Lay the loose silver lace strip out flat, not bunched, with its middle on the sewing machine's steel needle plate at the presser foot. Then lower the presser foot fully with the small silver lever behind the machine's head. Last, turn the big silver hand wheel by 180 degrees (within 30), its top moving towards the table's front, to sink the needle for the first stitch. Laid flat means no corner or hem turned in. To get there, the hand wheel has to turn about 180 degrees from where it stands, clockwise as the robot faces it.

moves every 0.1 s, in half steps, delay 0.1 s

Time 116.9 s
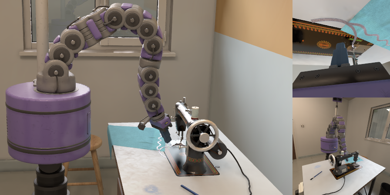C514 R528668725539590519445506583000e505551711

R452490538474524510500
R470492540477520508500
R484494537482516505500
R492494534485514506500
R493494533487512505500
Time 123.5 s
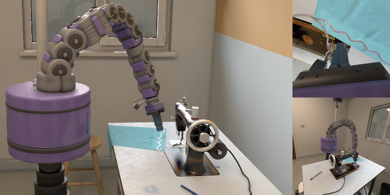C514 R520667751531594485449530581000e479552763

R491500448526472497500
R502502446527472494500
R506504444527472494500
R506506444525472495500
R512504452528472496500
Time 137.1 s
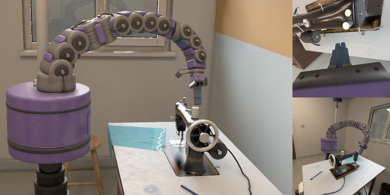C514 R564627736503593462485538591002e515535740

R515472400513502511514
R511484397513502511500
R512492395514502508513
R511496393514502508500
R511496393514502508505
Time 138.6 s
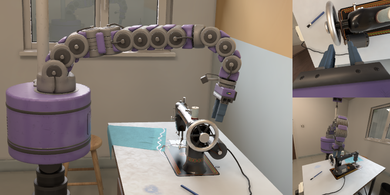C514 R573622657480598496485501599036e531547674

Re505518497
hold
hold
hold
R497498504
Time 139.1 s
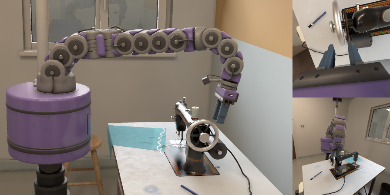C514 R573622656480598497484500599036e531548673

R496498505
hold
hold
hold
R492514502500500500497
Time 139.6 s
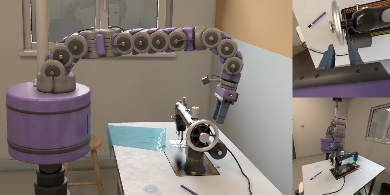C514 R573623657480598497484500599036e531547673

R489532501500500500496
R488536500
R493528499
R494514501
hold
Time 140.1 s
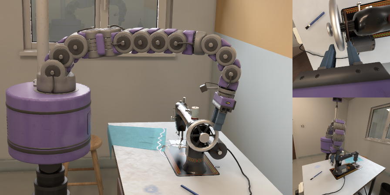C514 R571631657479598497484500599032e531549673

R498496501
hold
R498496501500500500468
R498496501
hold
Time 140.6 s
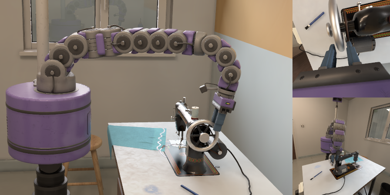C514 R571631657479598497484499599017e531549673

hold
hold
hold
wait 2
R493488499501500490500
R486482496504500482500
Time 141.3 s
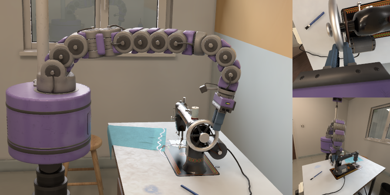C514 R571631657482598497484500599016e530546673

R479472496503500477500e454428487
R474470494502500476500e447438486
R469472494503500473500e436440472
R465474494505500472500e434448456
R465478494505500472500
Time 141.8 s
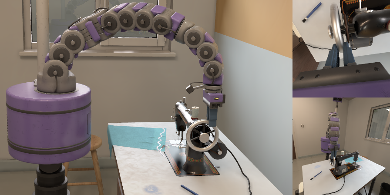C514 R565625656513599502484500599016e512527665

R464482497505500472500
R461486496505500472500
R461490496507500471500
R460496497507500471500
R461500499506500474500
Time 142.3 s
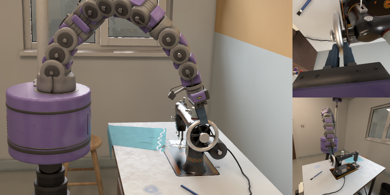C514 R558624655539592507484500599016e494521650

R459504500504500475500
R460510502506500474500
R462514501506500474500
R465518503505500472500
R465522503506500474500e467556450
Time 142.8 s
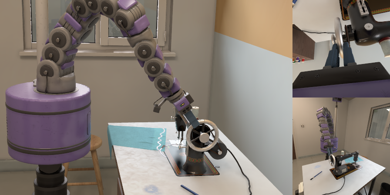C514 R551628653567574510485501599016e484526641

R468526504506498474500
R473528506506498474500
R478530505506498474500
R482532508506498474500
R486534508506498474500
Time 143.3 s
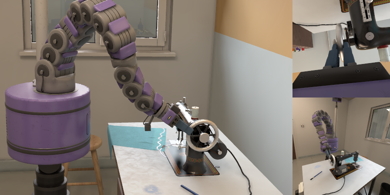C514 R547634652584553512485501599016e477547627

R491534509506498474500
R496534509505498472500
R501534511507498471500e503604477
R506534510505496472500
R509530511504496475500
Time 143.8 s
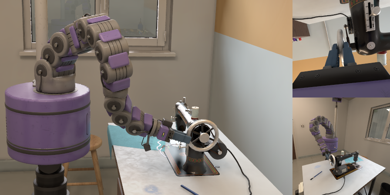C514 R547643652596523514485500599016e477574620

R510524513504498479500
R504514511503498489500
hold
hold
R499500510498496501516
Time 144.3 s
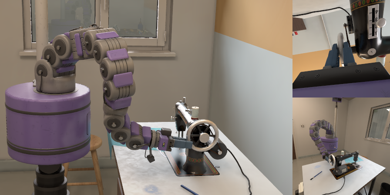C514 R549645653598515514486500599016e479584621

hold
hold
hold
R496498500
R484496495
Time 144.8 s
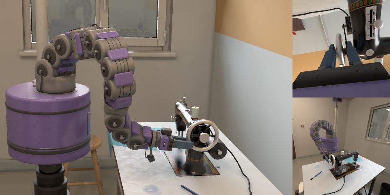C514 R548646654598515516484500599032e479584621

R466492489500500500519
R447486479
R435482470500500500537
R433480466
R440480470
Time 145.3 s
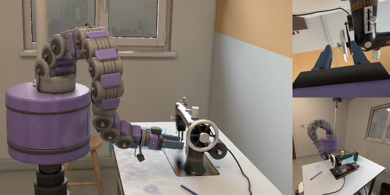C514 R534642647598516515485500599065e466582611

R461484480
R484490493
hold
hold
hold
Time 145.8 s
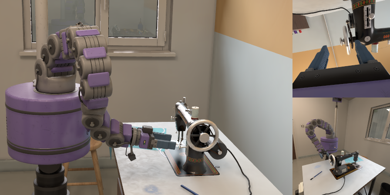C514 R530641645598516516484500599070e461581608

hold
hold
hold
hold
hold
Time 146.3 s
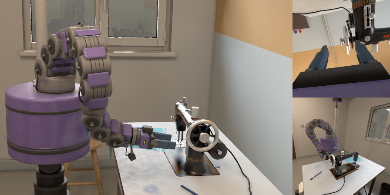C514 R530641645598516516484500599070e460581608

hold
hold
hold
hold
hold
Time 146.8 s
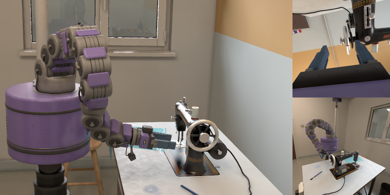C514 R530641645598516516484500599070e460581608

done
